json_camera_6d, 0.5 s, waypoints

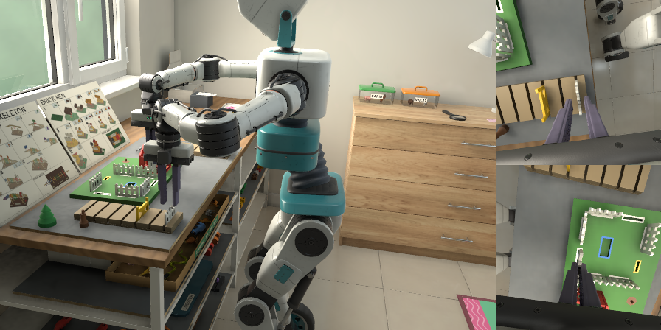R -319 -18 1560, -4 94 35, -99 -9 12, 5. L -222 98 1311, -4 94 34, 98 11 -17, 24. Base. Camera 641, 5 -94 -34
{"right": {"position": [-0.319, -0.018, 1.560], "rotation": [-0.148, 0.336, -0.930, -0.988, -0.092, 0.123], "gripper": 0.005}, "left": {"position": [-0.222, 0.098, 1.311], "rotation": [0.193, -0.331, 0.924, 0.980, 0.107, -0.166], "gripper": 0.024}, "base": [0.000, 0.000, 0.000]}

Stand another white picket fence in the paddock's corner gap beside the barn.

{"right": {"position": [-0.319, -0.009, 1.563], "rotation": [-0.148, 0.335, -0.930, -0.988, -0.093, 0.124], "gripper": 0.000}, "left": {"position": [-0.222, 0.109, 1.316], "rotation": [0.192, -0.331, 0.924, 0.980, 0.107, -0.165], "gripper": 0.024}, "base": [0.000, 0.000, 0.000]}
